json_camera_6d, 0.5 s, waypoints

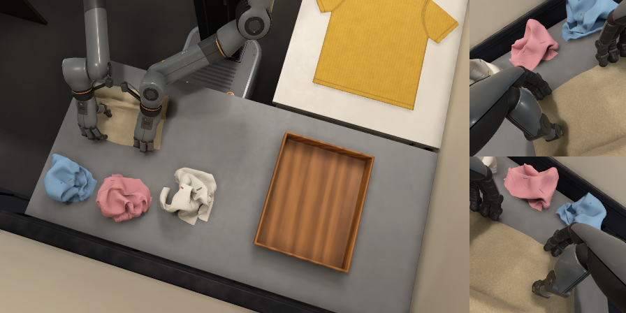R -445 -108 1193, 17 22 96, -24 95 -18, 59, tips 17 9 123, 27 85 125, 6 85 124, -16 85 121. L -308 -74 1186, -16 16 97, 19 -96 19, 60, tips 17 -9 124, 27 -84 124, 6 -85 124, -16 -85 121. Base. Camera 1165, 0 -20 -98
{"right": {"position": [-0.445, -0.108, 1.193], "rotation": [0.955, 0.204, -0.215, -0.244, 0.953, -0.179], "gripper": 0.059, "thumb": [0.017, 0.009, 0.123], "index": [0.027, 0.085, 0.125], "middle": [0.006, 0.085, 0.124], "ring": [-0.016, 0.085, 0.121]}, "left": {"position": [-0.308, -0.074, 1.186], "rotation": [-0.968, -0.215, -0.126, 0.190, -0.964, 0.187], "gripper": 0.060, "thumb": [0.017, -0.009, 0.124], "index": [0.027, -0.084, 0.124], "middle": [0.006, -0.085, 0.124], "ring": [-0.016, -0.085, 0.121]}, "base": [0.000, 0.000, 0.000]}

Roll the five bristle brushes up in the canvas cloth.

{"right": {"position": [-0.445, -0.108, 1.197], "rotation": [0.955, 0.199, -0.219, -0.244, 0.948, -0.206], "gripper": 0.059, "thumb": [0.017, 0.008, 0.123], "index": [0.027, 0.085, 0.125], "middle": [0.006, 0.085, 0.124], "ring": [-0.016, 0.085, 0.121]}, "left": {"position": [-0.308, -0.073, 1.189], "rotation": [-0.967, -0.220, -0.130, 0.190, -0.959, 0.208], "gripper": 0.060, "thumb": [0.017, -0.008, 0.124], "index": [0.027, -0.084, 0.125], "middle": [0.006, -0.086, 0.124], "ring": [-0.016, -0.085, 0.121]}, "base": [0.000, 0.000, 0.000]}
